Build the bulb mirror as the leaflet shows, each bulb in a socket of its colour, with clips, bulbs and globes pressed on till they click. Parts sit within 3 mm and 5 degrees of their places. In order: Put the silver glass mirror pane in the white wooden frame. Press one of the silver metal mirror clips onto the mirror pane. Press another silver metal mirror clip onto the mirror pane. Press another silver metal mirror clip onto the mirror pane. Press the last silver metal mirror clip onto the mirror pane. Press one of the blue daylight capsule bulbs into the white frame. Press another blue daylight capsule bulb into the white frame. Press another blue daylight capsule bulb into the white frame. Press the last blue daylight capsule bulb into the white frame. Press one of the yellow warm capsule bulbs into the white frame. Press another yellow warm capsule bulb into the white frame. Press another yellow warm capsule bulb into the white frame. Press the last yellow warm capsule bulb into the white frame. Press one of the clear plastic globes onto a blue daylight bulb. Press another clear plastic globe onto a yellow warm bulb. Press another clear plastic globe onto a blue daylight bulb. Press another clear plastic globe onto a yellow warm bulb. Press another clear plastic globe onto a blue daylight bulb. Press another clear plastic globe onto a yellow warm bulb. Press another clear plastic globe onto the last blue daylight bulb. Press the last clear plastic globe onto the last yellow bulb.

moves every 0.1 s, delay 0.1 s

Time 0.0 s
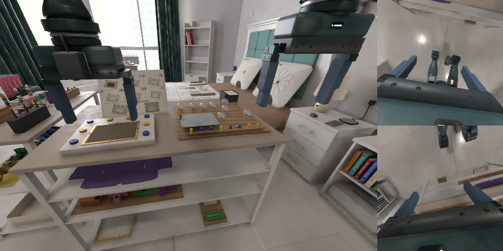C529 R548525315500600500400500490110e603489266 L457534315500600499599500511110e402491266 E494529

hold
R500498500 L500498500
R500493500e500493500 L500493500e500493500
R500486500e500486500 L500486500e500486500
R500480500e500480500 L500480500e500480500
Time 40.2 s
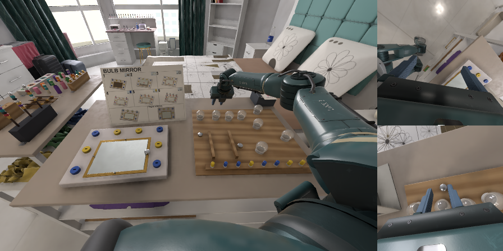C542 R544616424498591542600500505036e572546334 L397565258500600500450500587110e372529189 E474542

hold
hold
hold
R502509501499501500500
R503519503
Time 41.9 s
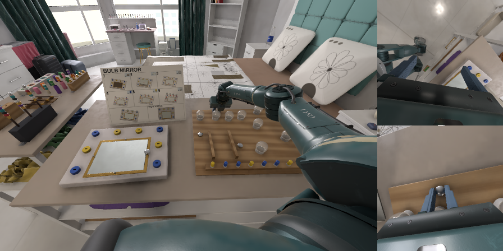C542 R544631425498591542600500505023e565555334 L397565258500600500450500587110e372529189 E474542

hold
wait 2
R500487500
R498473499
R492462493e518471498
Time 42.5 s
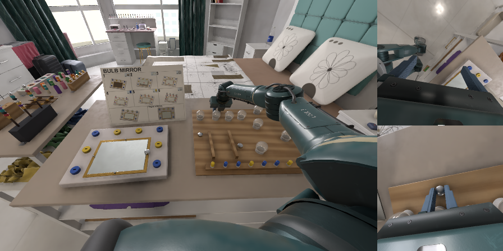C542 R544629425498591542600500505022e566554334 L397565257500600500450500587110e372529189 E474542

R483462484500498500500
R472473474500495500500
R463487466500493500500
R460497462499492500500
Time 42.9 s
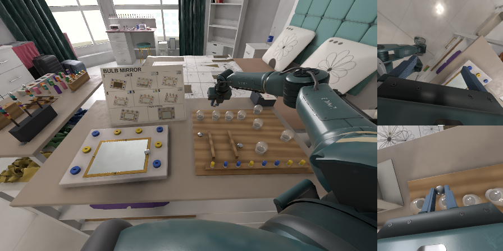C542 R537615419497590542600500507022e574543333 L397565258500600500450500587110e372529189 E474542

R458499461499492500500
R458500460499493500500
R458500461500493500500
R458500461500493500500
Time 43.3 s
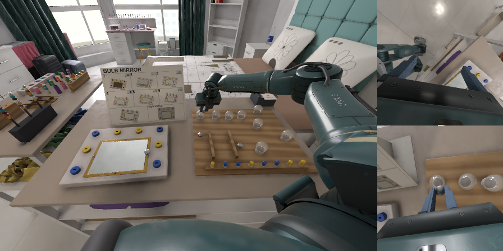C542 R520614403493591541598500518022e577540332 L397565258500600500450500587110e372529189 E474542

R459501461499493500500e488496504
R458500461499493500500e485496505
R458500461500493500500e483496505
R459501461500493500500e481497505
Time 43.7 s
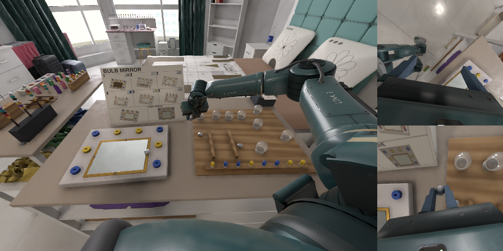C542 R503614387489591540596500528022e572539334 L397565258500600500450500587110e372529189 E474542

R460501462500493500500
R459500461499493500500
R459499461499493500500
R459501461499493500500
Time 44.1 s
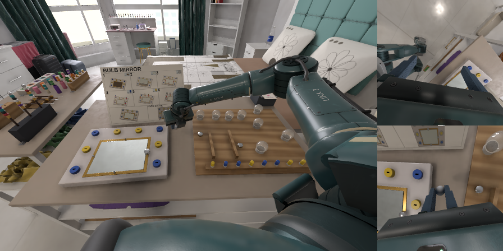C542 R485614371484591539593500537022e563538336 L397565258500600500450500587110e372529189 E474542

R459501461500493500500e467501503
R459501461500493500500e463498501
R459500461500493500500
R459500461500493500500
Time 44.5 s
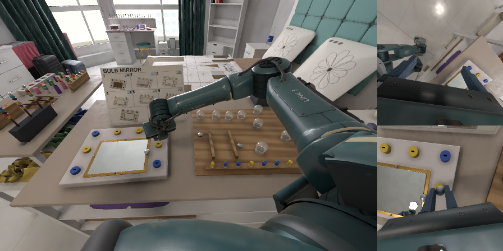C542 R468614355481591538588500547022e549538337 L397565258500600500450500587110e372529189 E474542

R459499461500493501500
R460501462499493500500
R460500462499493500500
R463501464500493500500
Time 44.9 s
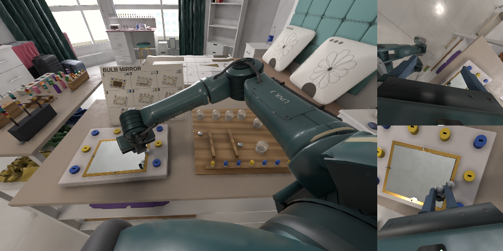C542 R450613339477591535583500555022e532539335 L397564258500600500450500587110e372528189 E474542

R467501468500493501500e467503488
R473503475500495501500e472500489
R479505480500496500500e478502490
R487507487
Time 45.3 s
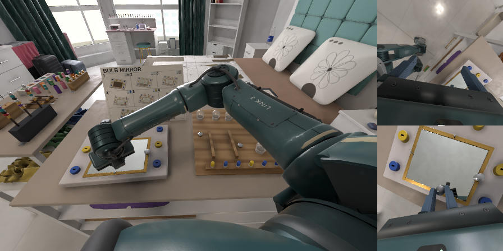C542 R436615326473591533578500563022e518541331 L397565258500600500450500587110e372529189 E474542

R493506494
R498505498
hold
R500501500
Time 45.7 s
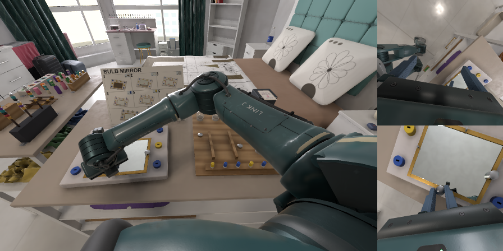C542 R432618322473591533577500564022e514544329 L397566257500600500450500587110e372529189 E474542

hold
R500500500
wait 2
R499505501
R499511502
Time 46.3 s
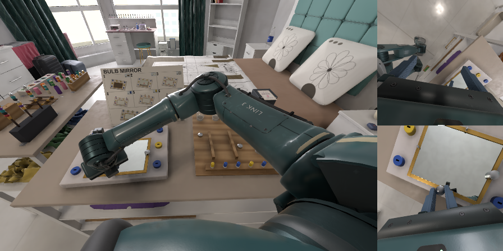C542 R432618322473591532577500564022e514544329 L397566258500600500450500587110e372529189 E474542

R499514502
R499512502
R499510500
R499509500
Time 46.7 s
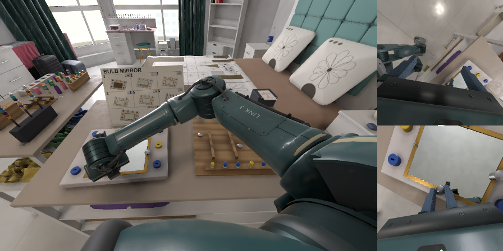C542 R432623323473591532577500564022e513547328 L397566258500600500450500587110e372529189 E474542

R500506501
hold
hold
R501506500
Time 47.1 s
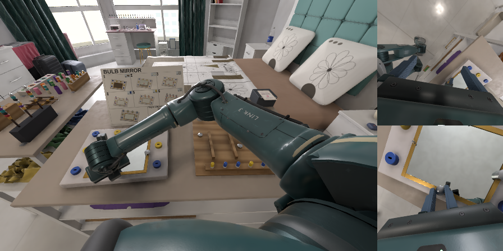C542 R432625323473591533577500564022e513549328 L397566258500600500450500587110e372529189 E474542

R501510500
R502513500
R503516500
R503517500
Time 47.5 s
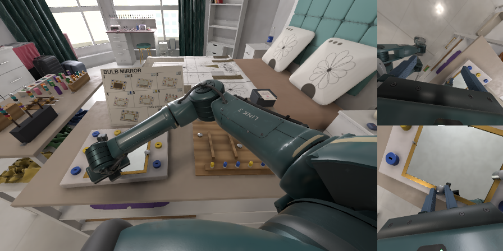C542 R431625323472590534577500564022e512549328 L397566258500600500450500587110e372529189 E474542

hold
hold
R501507500
R500500500498501498514
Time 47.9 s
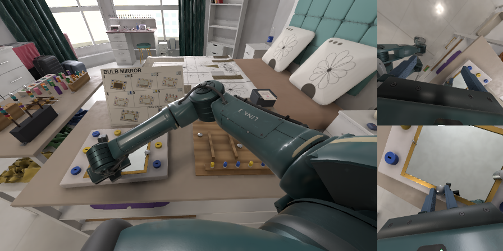C542 R432626323472590534576500564022e513549328 L397566258500600500450500587110e372529189 E474542

R500498500
hold
hold
hold
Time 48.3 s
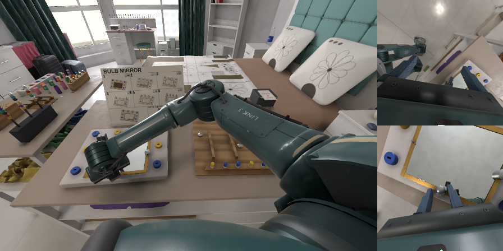C542 R432625323473591533577500564036e513549328 L397566258500600500450500586110e372529189 E474542

hold
R500489500
R500478500
R500466500
R500462500500499500500
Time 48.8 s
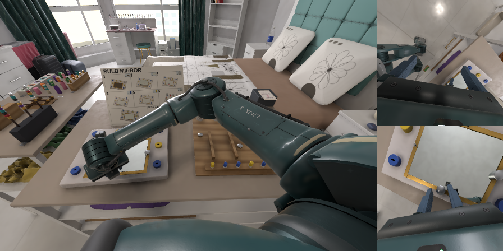C542 R432621323473591533577500564036e513547328 L397566258500600500450500587110e372529189 E474542

R500466500e503478502 Le500501500
R501477500
R500488500
hold
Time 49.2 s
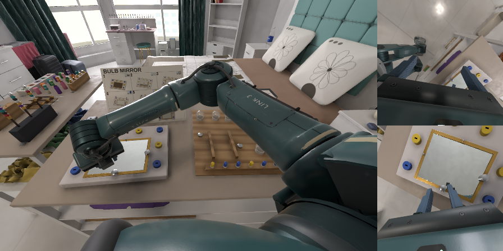C542 R432607323473591532577500564036e515538329 L397566257500600500450500587110e372529189 E474542

hold
hold
B500501499
B501504498
B503508497
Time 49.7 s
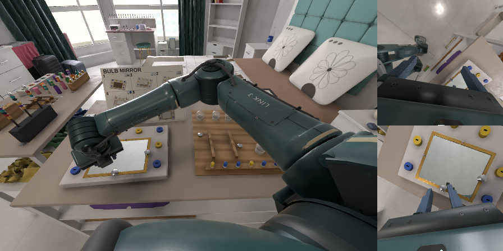C542 R432606323473591532577500564036e515538329 L397565258500600500450500587110e372529189 E474542

B504512496
B505516494
B506520492
B508524491
